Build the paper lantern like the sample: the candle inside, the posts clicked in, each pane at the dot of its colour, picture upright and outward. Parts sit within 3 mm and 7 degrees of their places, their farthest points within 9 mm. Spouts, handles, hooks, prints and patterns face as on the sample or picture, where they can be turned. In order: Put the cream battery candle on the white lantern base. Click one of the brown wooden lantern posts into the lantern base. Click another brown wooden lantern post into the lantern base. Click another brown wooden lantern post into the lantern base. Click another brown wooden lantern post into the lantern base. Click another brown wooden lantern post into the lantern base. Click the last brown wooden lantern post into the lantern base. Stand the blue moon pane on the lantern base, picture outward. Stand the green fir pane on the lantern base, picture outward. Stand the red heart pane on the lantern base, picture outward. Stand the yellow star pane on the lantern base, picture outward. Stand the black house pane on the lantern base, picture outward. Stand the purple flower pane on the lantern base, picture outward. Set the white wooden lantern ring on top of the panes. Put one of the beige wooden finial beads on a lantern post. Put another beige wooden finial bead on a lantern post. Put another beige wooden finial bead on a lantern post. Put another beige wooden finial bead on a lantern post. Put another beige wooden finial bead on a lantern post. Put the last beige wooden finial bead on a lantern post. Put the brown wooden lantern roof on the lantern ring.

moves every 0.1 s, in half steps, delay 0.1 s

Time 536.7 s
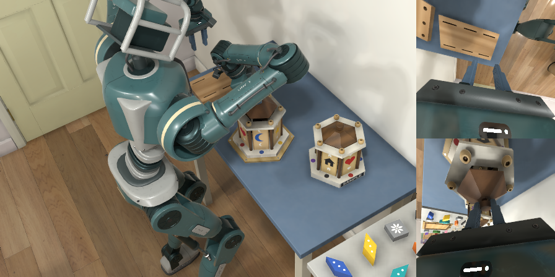C548 R506804557547588491521499598023e524727509 L457797625500600501414501448036e390745658

R500504500
R500508500
R498512500
R498512500
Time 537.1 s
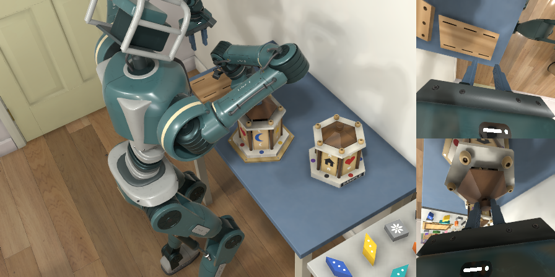C548 R506806557547588491521499598023e525728509 L457797625500600501415501448036e390745658

R500510500
R500510500
R500512500
R500512500
